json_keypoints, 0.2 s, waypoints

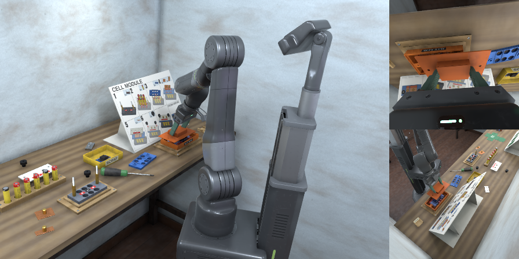R 286 -374 918, 36 -16 -92, 41 91 0, 72. Base. Camera 15 1059 1587, 12 -90 -41, -98 -17 8
{"arm": {"points": [243.4, -355.0, 1028.1, 267.5, -415.6, 917.4, 305.2, -332.1, 917.9]}, "base": [0.0, 0.0, 0.000]}

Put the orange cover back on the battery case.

{"arm": {"points": [241.4, -396.9, 1026.3, 266.1, -456.5, 916.0, 302.4, -376.5, 915.9]}, "base": [-0.1, 0.0, 0.000]}
